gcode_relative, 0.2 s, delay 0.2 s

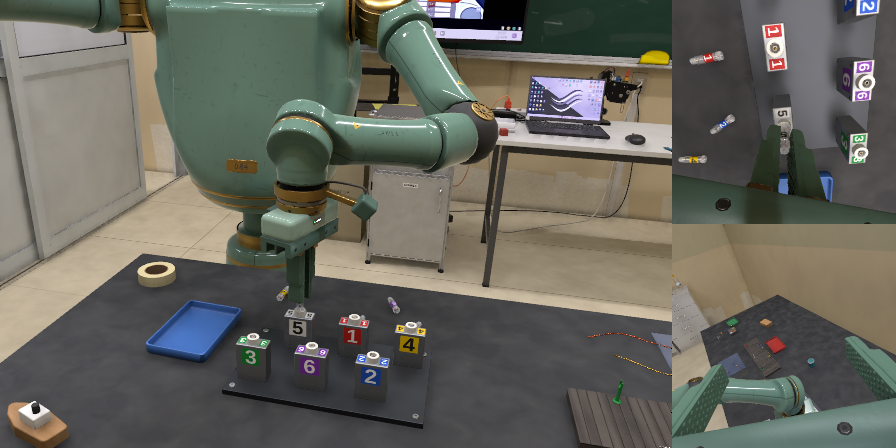R 441 39 554, 48 83 -29, 86 -51 -2, 110. L 479 186 97, 1 0 -100, 93 -38 1, 9. Camera 1146 332 467, -92 -14 -37, -16 99 3

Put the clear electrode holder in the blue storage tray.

T2 G91 G1 X0.5 Y0.1 Z0.2 A0.0 B-0.1 C3.8 S0.0
